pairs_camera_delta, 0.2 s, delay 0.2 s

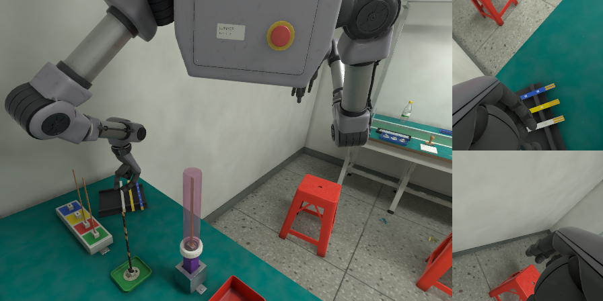R 298 -225 1020, -8 89 44, 13 -43 89, 96, tips 15 -12 123, 26 105 124, 5 106 125, -16 106 122, -40 102 103. L -386 134 892, -49 87 5, -59 -30 -75, 15, tips 15 -32 124, 22 -62 125, 5 -62 126, -11 -40 66, -27 -38 60. Base. Camera 643, 8 -89 -44

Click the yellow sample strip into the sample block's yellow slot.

R: position x=+0 y=+0 z=+0 | L: position x=+4 y=+2 z=+21 rotation rx=+1.0 ry=+16.8 rz=-6.5 grip=-1 thumb thumb_x=+0 thumb_y=+0 thumb_z=+0 index index_x=+0 index_y=+0 index_z=+0 middle middle_x=+0 middle_y=+0 middle_z=+0 ring ring_x=+0 ring_y=+0 ring_z=+0 little little_x=+0 little_y=+0 little_z=+0 | base forward=+0 left=+0 turn_left=+0.0
